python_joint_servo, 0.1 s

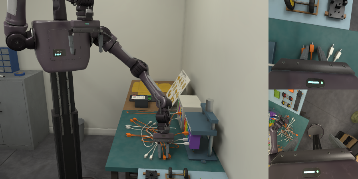R joints 162 -5 -136 92 -26 69 -162, 442 36 591, 0 0 -100, 0 -100 0, 110. L joints 23 45 -42 53 -40 -7 38, 520 401 17, 36 -19 -91, -47 -89 0, 30. Torso joints 921. Base. Camera 1366 -211 706, -85 44 -29, 45 89 0
right.servo_j([2.823, -0.085, -2.380, 1.609, -0.460, 1.207, -2.824])
right.gripper.move(0.110)
left.servo_j([0.406, 0.792, -0.729, 0.930, -0.701, -0.129, 0.666])
left.gripper.move(0.030)
torso.move(0.921)
base.move(0.000, 0.000, 0.000)

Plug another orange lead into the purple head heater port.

left.servo_j([0.404, 0.791, -0.727, 0.930, -0.699, -0.127, 0.666])
left.gripper.move(0.000)
